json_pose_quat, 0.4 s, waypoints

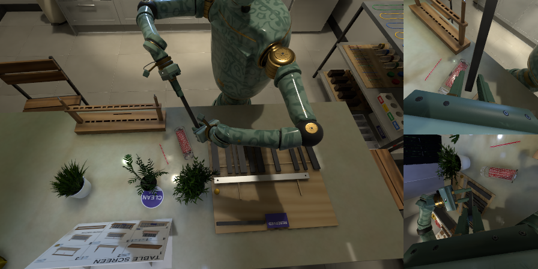R 453 80 329, -6 69 -72, 6 -72 -69, 9. L 439 202 208, 6 -73 -68, -100 -9 0, 29. Base. Camera 702 600 1013, -28 -39 -88, -83 55 2
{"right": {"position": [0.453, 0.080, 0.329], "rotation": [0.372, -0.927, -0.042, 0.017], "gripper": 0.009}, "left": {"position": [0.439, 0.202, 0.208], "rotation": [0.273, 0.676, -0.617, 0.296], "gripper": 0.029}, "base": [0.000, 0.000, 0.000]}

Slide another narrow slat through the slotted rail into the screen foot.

{"right": {"position": [0.455, 0.078, 0.331], "rotation": [0.373, -0.927, -0.041, 0.017], "gripper": 0.000}, "left": {"position": [0.438, 0.206, 0.213]}}
